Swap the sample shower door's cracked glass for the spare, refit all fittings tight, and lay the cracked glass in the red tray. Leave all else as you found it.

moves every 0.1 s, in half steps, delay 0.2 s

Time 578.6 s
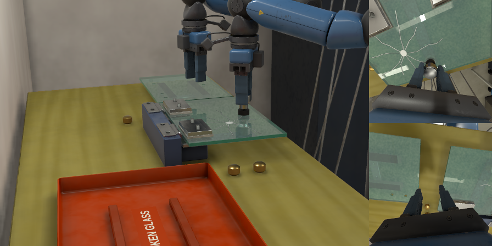C517 R506588634500600500551500414043e583542654 L535592587500600500530500595033e604543547

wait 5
L500502500500454500500
L500502500500408500500
L500502500500392500500
L500502500500390500500
L500502500500390500500
L500502500500390500500
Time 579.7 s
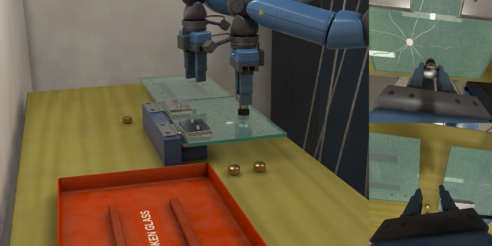C517 R507588634500600500551500414043e583542654 L535592587500600500475500597033e604543547

L500502500500390500500
L500502500500392500500
L500502500500390500500
L500502500500390500500
L500502500500390500500
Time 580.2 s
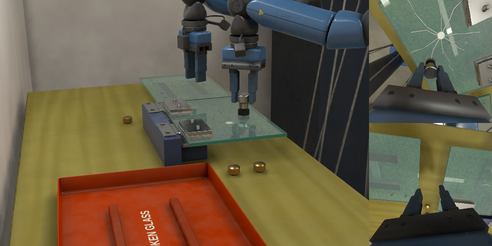C517 R507588634500600500551500414043e583543654 L535592587500600500404500527033e604543547

L500502500500390500500
L500502500500390500500
L500502500500390500500
L500502500500392500500
L500502500500392500500
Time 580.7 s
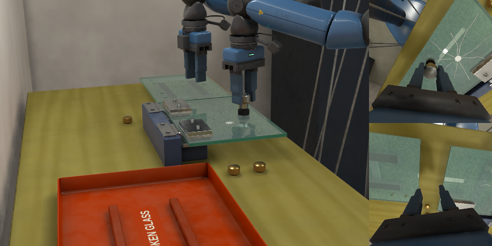C517 R507588634500600500551500414043e583543654 L535592587500600500429500430033e604543547

L500502500500390500500
L500502500500390500500
L500502500500390500500
L500500500500398500500
L501498498500438500500
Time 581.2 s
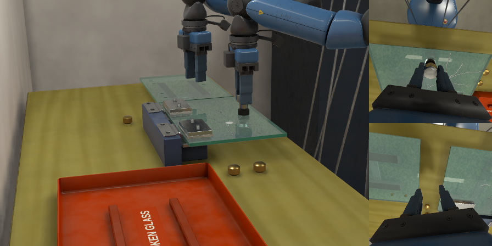C517 R507588634500600500551500414043e583543654 L535592587500600500524500403033e604543547

L500494500500478500500
L500494500
hold
hold
hold
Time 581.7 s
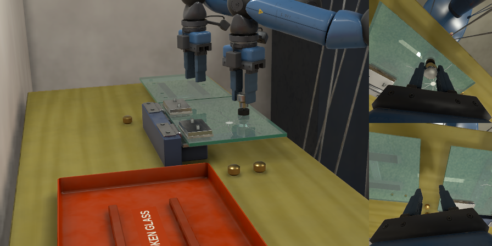C517 R506588634500600500551500414043e583543654 L535591587500600500568500426033e604543547

hold
hold
L499496502
hold
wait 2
R505500494500498500500 L503488497500504500500
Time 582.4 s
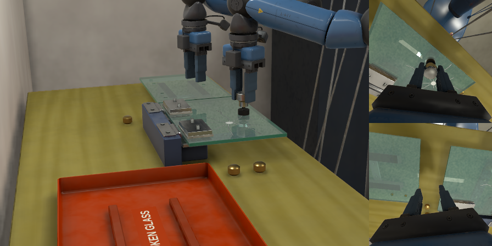C517 R506588634500600500551500414043e583543654 L535591587500600500567500426033e603543547

R510500485500496500500 L505478491500506500500
R520500469500494500500 L510478472500508500500
R528498456500492500500 L517482447500512500500
R534498445500490500500 L524490422500514500500
R536500439498490499500 L529496407499516502500
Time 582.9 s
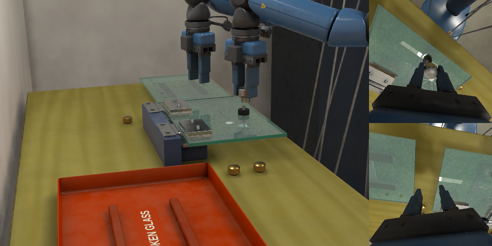C517 R510588629500600500554500416043e584542654 L536587582500600500563500422033e605543547

R539500436498490499500 L532498403499518502500
R539500436500488500500 L532500403498518499500
R539500439500488500500 L530500403498516499500
R536500439498488499500 L530500403497516500500
R537500438498488499500 L528502405497518500500
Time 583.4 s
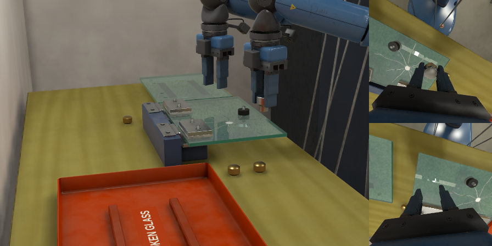C517 R520588612500600501562501422043e585542657 L545586557500600501550501413033e621541544

R537500438498488499500 L529508410497518500500
R537498438498490499500 L522522428497516500500
R536498439500490500500 L516540449498516499500
R530500450500490500500 L508564468498516499500
R522502464498492499500 L503580484499516502500
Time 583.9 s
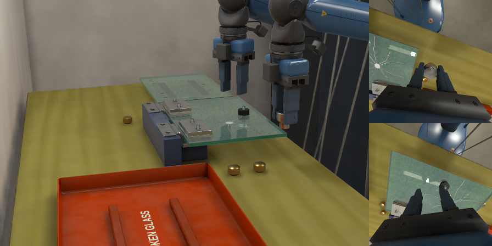C517 R531588594500600501570500429043e581543656 L552589534500600500535500406033e629539554

R513506477 L501574496499514502500
R507510488 L502558501500510500500
R504512495 L500540500500506500500
R500512500 L500524500500502500516
L500510500
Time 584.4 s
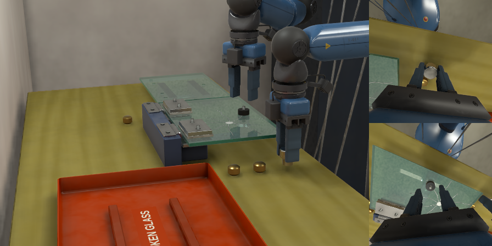C517 R535589587500600500574500432043e579543653 L553608531500600500523500403033e628539556

hold
hold
hold
hold
hold
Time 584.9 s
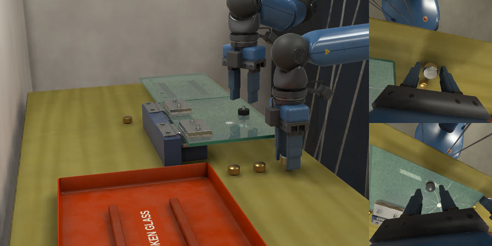C517 R535591587500600500574500432043e579543653 L553610531500600500523500403049e627539556

hold
R502508501
R502518501
R500524500
R500528500
R500526500
R500520500500500500473 L500500500
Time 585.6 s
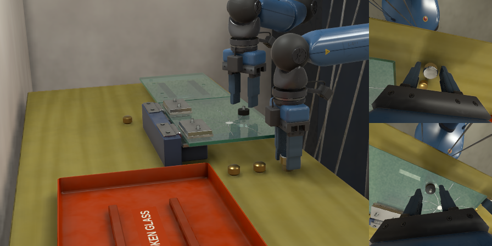C517 R535594587500600500574500432043e579543653 L553610531500600500523500403049e627539556

R500510500
hold
hold
hold
hold
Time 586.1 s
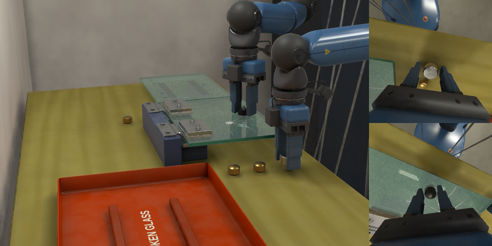C517 R535599587500600500574500432027e579543653 L553610531500600500523500403049e627539556

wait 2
R500480500
R500462500
R500456500
R499458502
R492468507500502500500 L500496500
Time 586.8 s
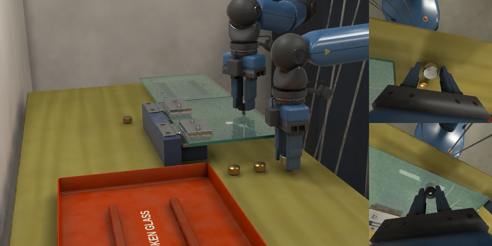C517 R535594587500600500574500432026e579543653 L553610531500600500523500403049e627539556

R480480515500506500500 L500488500
R455490533500510500500 L500478500
R431496550500512500500 L500468500
R421498560500514500500 L502460501
R417500564502516501500 L499456502
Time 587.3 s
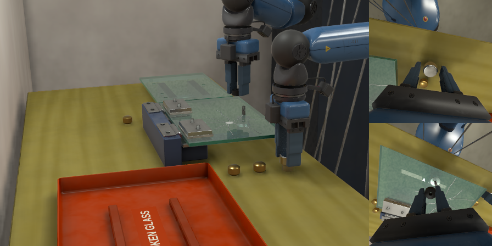C517 R528587592501600500570499428026e578543652 L553607531500600500523500403049e628539556

R416500566502516501500 L496454502
R416500563502516501500 L493456502500500500540
R416500563502516501500 L487462503500500500540
R414500565502516501500 L482468506500500500540
R414500565502516501500 L475474508500500500540
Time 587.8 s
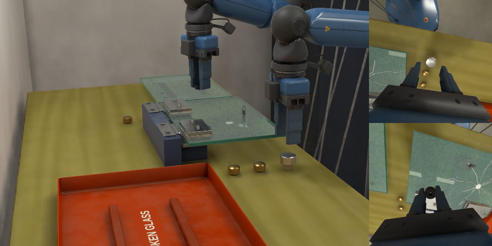C517 R505587610501600499558499419026e571542649 L552595531500600500523500403049e627539555

R414500565502516501500 L470480509
R416500563502516501500 L460488511
R416500563502516501500 L453494516
R417502561502516501500 L451496517
R424508556502516501500 L446498516
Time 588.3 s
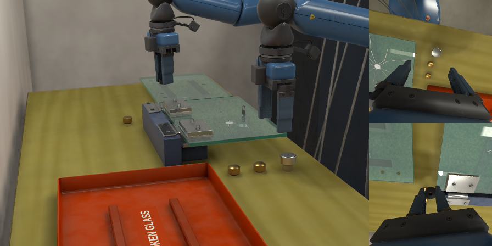C517 R484587626501600499547499411026e559540647 L544589533500600500523500403094e621541552

R441524545502514501500 L445500517
R458542530500514503500 L446500518
R476568517499514502500 L448500517
R491586508500514500500 L452498515
R499580502502512501500 L459498513
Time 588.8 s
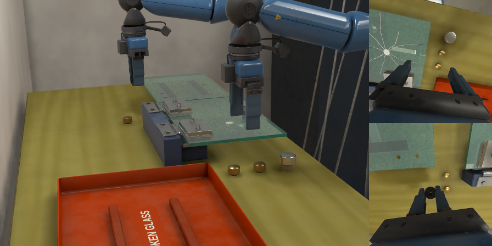C517 R465592639500600500533500406026e544536649 L529589538500600500523500403094e608543548

R501564498500510503500 L466500511
R501544498499506502500 L477500507
R501526498500502500516 L488498506
R501512498
L500500500
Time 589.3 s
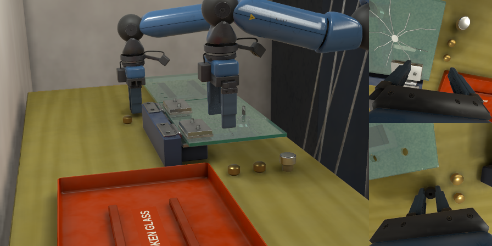C517 R464612641500600500523500403026e541534649 L519589541500600500523500403094e597542547

hold
hold
hold
hold
R500482500 L499500502
R500462500 L496500505
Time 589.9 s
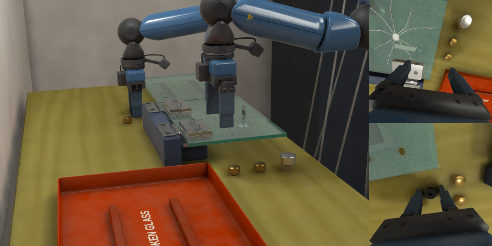C517 R464613640500600500523500403042e541534649 L518589542500600500523500403094e597542547

R500440500 L494498508
R503426500500500500540 L491498511
R509426492500500500540 L487500516
R516434480500500500540 L482500519
R527454463500500500540 L478500521
